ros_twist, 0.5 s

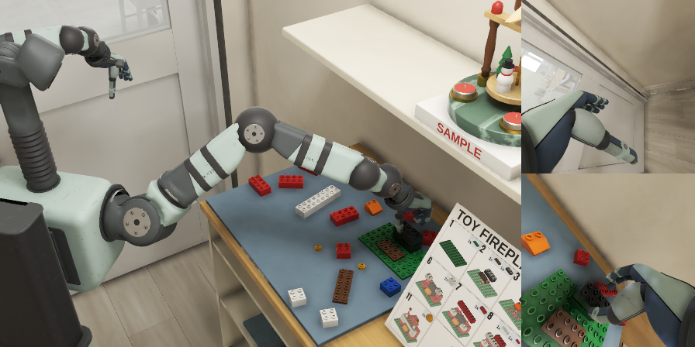R 314 -735 77, 0 -1 -100, 72 -69 0, 42, tips 13 12 105, 20 66 105, 5 67 105, -8 34 55. L 516 59 234, 0 0 -100, -100 0 0, 81, tips 13 10 103, 18 -89 104, 3 -89 105, -11 -90 102. Base. Camera -806 -761 1063, 75 25 -61, 28 -96 -5

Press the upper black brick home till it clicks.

right_twist: {linear: {x: 0.033, y: -0.030, z: -0.003}, angular: {x: 0.00, y: 0.00, z: 0.00}}
right_gripper: {position: 0.043}
right_thumb: {thumb_x: 0.000, thumb_y: 0.000, thumb_z: 0.000}
right_index: {index_x: 0.000, index_y: 0.000, index_z: 0.000}
right_middle: {middle_x: 0.000, middle_y: 0.000, middle_z: 0.000}
right_ring: {ring_x: 0.000, ring_y: 0.000, ring_z: 0.000}
left_twist: {linear: {x: 0.000, y: -0.001, z: 0.000}, angular: {x: 0.00, y: 0.00, z: 0.00}}
left_gripper: {position: 0.081}
left_thumb: {thumb_x: 0.000, thumb_y: 0.000, thumb_z: 0.000}
left_index: {index_x: 0.000, index_y: 0.000, index_z: 0.000}
left_middle: {middle_x: 0.000, middle_y: 0.000, middle_z: 0.000}
left_ring: {ring_x: 0.000, ring_y: 0.000, ring_z: 0.000}
cmd_vel: {linear: {x: 0.000, y: 0.000}, angular: {z: 0.000}}
